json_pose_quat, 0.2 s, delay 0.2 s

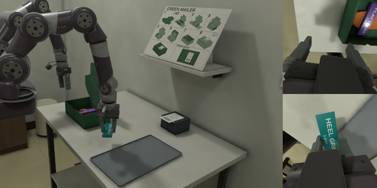R 407 -254 101, 10 14 -99, 80 -60 0, 41. L 418 285 146, 1 -17 -99, 0 -99 17, 94. Base. Camera -112 -1125 632, 59 74 -33, 79 -61 5
{"right": {"position": [0.407, -0.254, 0.101], "rotation": [0.039, -0.891, -0.446, -0.076], "gripper": 0.041}, "left": {"position": [0.418, 0.285, 0.146], "rotation": [0.086, 0.996, 0.000, 0.006], "gripper": 0.094}, "base": [0.000, 0.000, 0.000]}

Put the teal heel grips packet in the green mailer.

{"right": {"position": [0.438, -0.196, 0.108], "rotation": [0.029, -0.949, -0.305, -0.080], "gripper": 0.038}, "left": {"position": [0.417, 0.285, 0.146]}}
